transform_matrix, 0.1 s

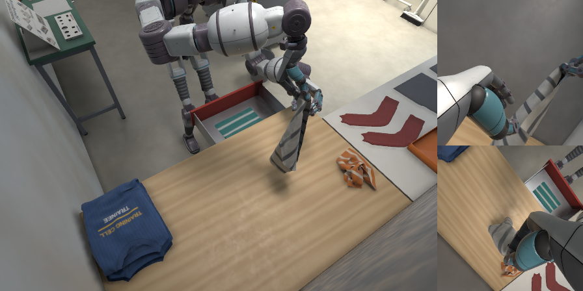R 889 10 1315, 77 25 -59, -55 -20 -81, 0, tips 22 53 153, 25 69 156, 7 59 153. L 814 122 1118, 45 -87 -21, -88 -38 -29, 34, tips 22 -31 153, 30 -85 154, 5 -86 154. Base. Camera 1301 -560 1971, -49 28 -83, 50 86 0
right matrix: 0.323 -0.550 0.771 0.889 -0.946 -0.203 0.252 0.010 0.018 -0.810 -0.586 1.315; gripper: 0.000; thumb: 0.022 0.053 0.153; index: 0.025 0.069 0.156; middle: 0.007 0.059 0.153
left matrix: -0.174 -0.875 0.451 0.814 -0.314 -0.385 -0.868 0.122 0.933 -0.293 -0.208 1.118; gripper: 0.034; thumb: 0.022 -0.031 0.153; index: 0.030 -0.085 0.154; middle: 0.005 -0.086 0.154
base: 0.000 0.000 0.000

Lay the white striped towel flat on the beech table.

right matrix: 0.324 -0.549 0.770 0.889 -0.946 -0.204 0.253 0.009 0.018 -0.811 -0.585 1.315; thumb: 0.025 0.081 0.141; index: 0.028 0.046 0.146; middle: 0.007 0.052 0.150
left matrix: -0.129 -0.911 0.392 0.826 -0.278 -0.346 -0.896 0.100 0.952 -0.225 -0.209 1.114; gripper: 0.035; thumb: 0.022 -0.030 0.153; index: 0.030 -0.086 0.154
